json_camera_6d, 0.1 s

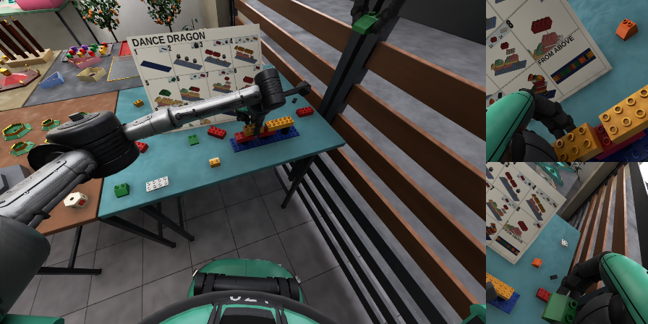R 225 -252 287, 1 57 82, -29 -78 55, 26, tips 14 25 124, 23 66 125, 6 66 125, -10 43 56, -22 42 51. L 34 -116 546, 1 58 82, 34 77 -54, 26, tips 15 -24 124, 24 -65 126, 6 -65 125, -10 -42 56, -22 -41 51. Base. Head 3 44. Camera 1225, -1 -57 -82
{"right": {"position": [0.225, -0.252, 0.287], "rotation": [-0.957, 0.242, -0.161, -0.290, -0.783, 0.550], "gripper": 0.026, "thumb": [0.014, 0.025, 0.124], "index": [0.023, 0.066, 0.125], "middle": [0.006, 0.066, 0.125], "ring": [-0.010, 0.043, 0.056], "little": [-0.022, 0.042, 0.051]}, "left": {"position": [0.034, -0.116, 0.546], "rotation": [0.940, -0.282, 0.191, 0.341, 0.768, -0.542], "gripper": 0.026, "thumb": [0.015, -0.024, 0.124], "index": [0.024, -0.065, 0.126], "middle": [0.006, -0.065, 0.125], "ring": [-0.010, -0.042, 0.056], "little": [-0.022, -0.041, 0.051]}, "base": [0.000, 0.000, 0.000], "head": [0.052, 0.768]}

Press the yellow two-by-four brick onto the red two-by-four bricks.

{"right": {"position": [0.225, -0.252, 0.287], "rotation": [-0.957, 0.242, -0.161, -0.291, -0.783, 0.550], "gripper": 0.011, "thumb": [0.018, 0.053, 0.115], "index": [0.022, 0.051, 0.121], "middle": [0.005, 0.053, 0.120], "ring": [-0.010, 0.044, 0.055], "little": [-0.021, 0.041, 0.051]}, "left": {"position": [0.034, -0.111, 0.552], "rotation": [0.940, -0.283, 0.191, 0.341, 0.768, -0.542], "gripper": 0.011, "thumb": [0.019, -0.055, 0.114], "index": [0.021, -0.048, 0.120], "middle": [0.005, -0.052, 0.119], "ring": [-0.010, -0.043, 0.056], "little": [-0.021, -0.041, 0.051]}, "base": [0.000, 0.000, 0.000], "head": [0.052, 0.767]}
